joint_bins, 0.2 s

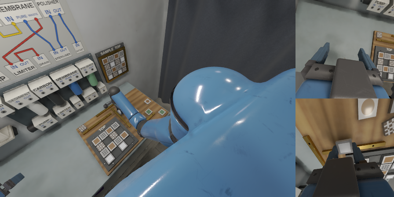R joints 6 24 81 0 -104 85, 577 -263 69, 0 0 -100, -100 1 0, 47. L joints 22 8 137 14 -109 -13, 491 330 269, 60 0 -80, 0 -100 0, 94. Torso joints 740. Base. Camera 82 -56 820, 43 -46 -77, -73 -68 0

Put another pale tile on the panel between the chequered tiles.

117 118 144 128 122 139 100 128 128 128 128 128 128 255 128 128 128 128
